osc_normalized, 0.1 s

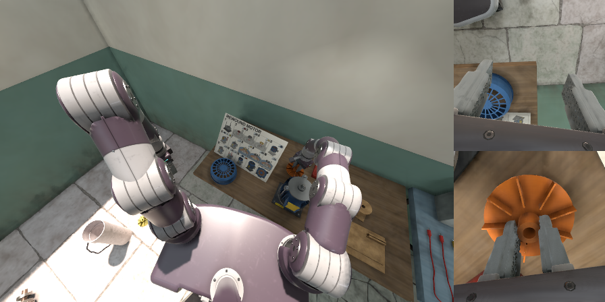R 565 -274 85, -1 0 -100, 73 68 -1, 24. L 270 378 298, 1 0 -100, 47 88 0, 80. Base. Camera 12 20 918, 55 16 -82, 27 -96 0

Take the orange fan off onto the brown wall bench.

[0.001, 0.000, -0.079, 0.000, 0.000, 0.000, 0.69, 0.000, 0.000, 0.000, 0.000, 0.000, 0.000, -0.70, 0.000, 0.000, 0.000]
